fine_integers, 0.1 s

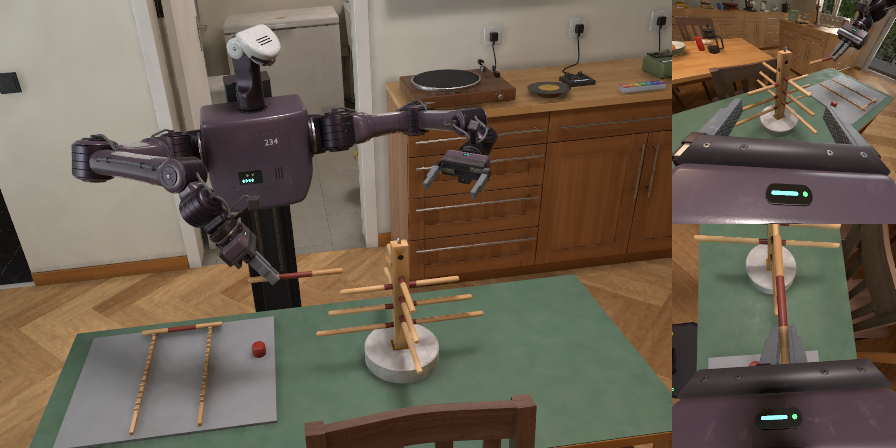R 596 -27 1025, 20 58 -79, 98 -9 18, 10. L 430 428 1080, 70 -68 -23, -69 -72 0, 110. Base. Camera 1688 -64 1732, -87 14 -48, 20 98 -7
59642,-2701,102529,-19569,-18959,-8251,1021,42973,42840,107992,19972,-8022,15812,11000,0,0,0

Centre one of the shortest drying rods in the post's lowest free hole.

60429,2625,102687,-19547,-19063,-8486,0,42981,42822,107999,19972,-8029,15808,11000,0,1,1
